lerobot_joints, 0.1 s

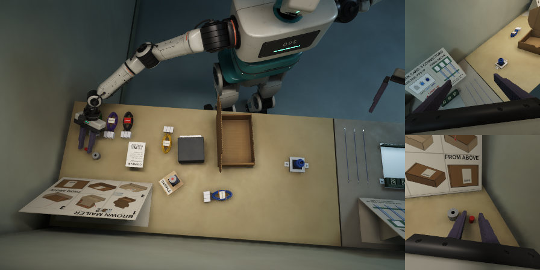R joints 147 130 -128 46 -81 34 -53, 205 -892 33, 60 -50 -63, -64 -77 0, 36. L joints 47 105 -46 124 -66 37 -37, 461 342 319, 65 -42 -64, -69 -68 -26, 128. Torso joints 399. Base. Camera 601 -433 1256, -25 7 -96, 25 97 1
{"right_j1.pos": 146.7, "right_j2.pos": 129.6, "right_j3.pos": -128.2, "right_j4.pos": 45.7, "right_j5.pos": -81.0, "right_j6.pos": 34.5, "right_j7.pos": -53.1, "right_grip.pos": 28, "left_j1.pos": 47.5, "left_j2.pos": 105.5, "left_j3.pos": -46.0, "left_j4.pos": 123.7, "left_j5.pos": -66.5, "left_j6.pos": 37.3, "left_j7.pos": -37.4, "left_grip.pos": 100, "t1.pos": 398.9, "forward.pos": 0.0, "left.pos": 0.0, "turn_left.pos": 0.0}

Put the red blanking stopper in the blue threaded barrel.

{"right_j1.pos": 146.3, "right_j2.pos": 129.7, "right_j3.pos": -128.5, "right_j4.pos": 46.5, "right_j5.pos": -81.4, "right_j6.pos": 33.7, "right_j7.pos": -51.8, "right_grip.pos": 0, "left_j1.pos": 47.5, "left_j2.pos": 105.5, "left_j3.pos": -46.0, "left_j4.pos": 123.7, "left_j5.pos": -66.5, "left_j6.pos": 37.3, "left_j7.pos": -37.4, "left_grip.pos": 100, "t1.pos": 398.9, "forward.pos": 0.1, "left.pos": -0.1, "turn_left.pos": 0.0}
